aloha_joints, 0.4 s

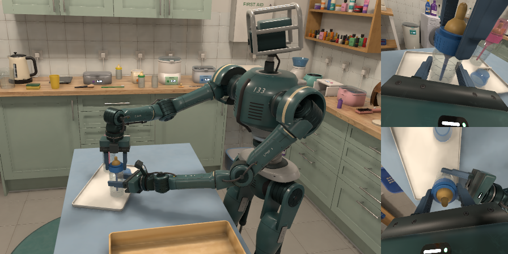R joints 66 16 -49 55 -129 101 143, 603 -181 132, 0 0 -100, -90 44 0, 57. L joints 36 -13 -39 44 -80 15 -89, 605 -184 71, 61 -77 -17, -78 -62 0, 56. Torso joints 492. Base. Camera 990 1018 774, -48 -80 -35, -86 50 4
[0.633, -0.226, -0.678, 0.774, -1.404, 0.260, -1.548, 0.51, 1.146, 0.283, -0.861, 0.969, -2.246, 1.764, 2.490, 0.52, 0.492, 0.000, 0.000, 0.000]

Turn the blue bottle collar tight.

[0.628, -0.229, -0.683, 0.778, -1.412, 0.235, -1.535, 0.46, 1.147, 0.280, -0.861, 0.959, -2.248, 1.761, 2.498, 0.62, 0.492, 0.000, 0.000, 0.000]
